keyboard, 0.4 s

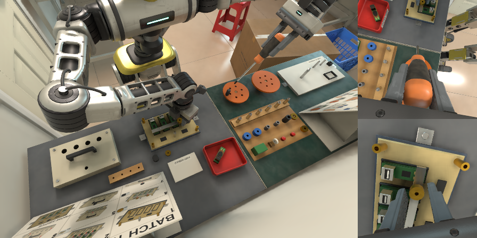R 32 605 325, 0 100 0, 75 0 -67, 31. L 302 365 456, -45 87 -20, -40 0 91, 29. Base. Camera 1451, 4 88 48, 100 -5 0

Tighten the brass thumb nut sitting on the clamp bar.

R> w1 q12 L> x27
